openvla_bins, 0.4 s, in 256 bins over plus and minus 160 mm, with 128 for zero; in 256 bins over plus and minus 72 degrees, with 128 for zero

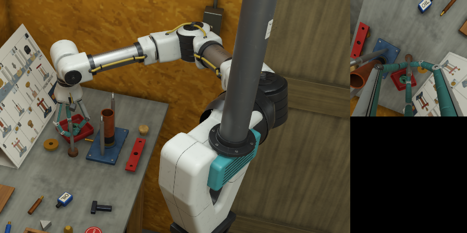R -330 48 1661, -7 75 66, -97 -19 11, 7, tips 0 -9 199, 9 6 199, -8 5 199. Base. Camera 2078, 8 -75 -66

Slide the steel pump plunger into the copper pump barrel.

132 102 106 128 128 128 0 128 128 128 128 128 128 128 128 128 128 128 128
